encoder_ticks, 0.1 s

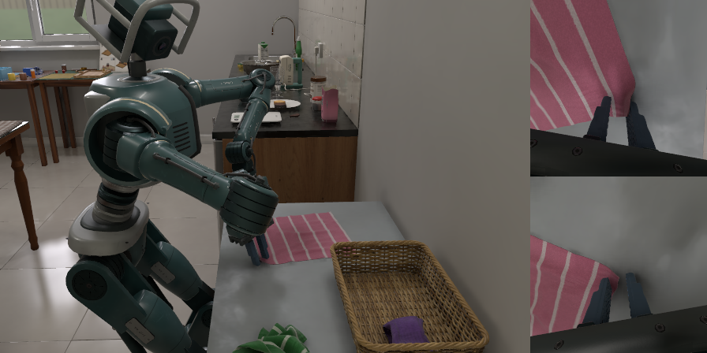R joints 78 38 -110 134 49 -78 150, 313 -111 780, 24 3 -97, -71 -68 -20, 22. L joints 95 32 -128 136 52 -68 -1, 305 125 781, 23 0 -97, -88 43 -21, 22. Torso joints 341. Base. Camera 318 -1151 1395, 1 93 -36, 100 -1 -1
2934,2486,793,3573,2604,1157,3760,22,3125,2413,593,3592,2640,1273,2033,22,341,0,0,2048

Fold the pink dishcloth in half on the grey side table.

2941,2507,811,3555,2701,1185,3703,22,3137,2420,592,3596,2716,1308,1955,22,341,0,0,2048
